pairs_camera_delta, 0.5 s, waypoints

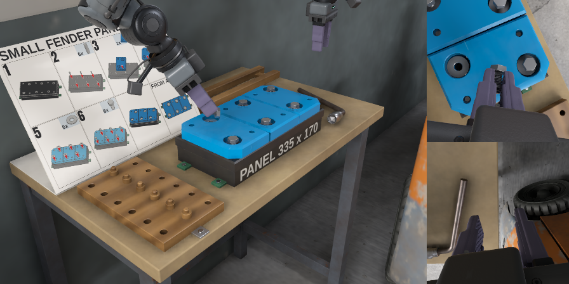R 305 -278 1319, 1 87 49, 54 -41 73, 40. L -11 -71 936, 55 66 51, 23 46 -85, 10. Base. Camera 511, -1 -87 -48

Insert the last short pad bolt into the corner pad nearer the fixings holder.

R: position x=+0 y=+0 z=+0 | L: position x=+18 y=+21 z=+23 rotation rx=+2.1 ry=+15.9 rz=-6.4 grip=-3 | base forward=+0 left=+0 turn_left=+0.0
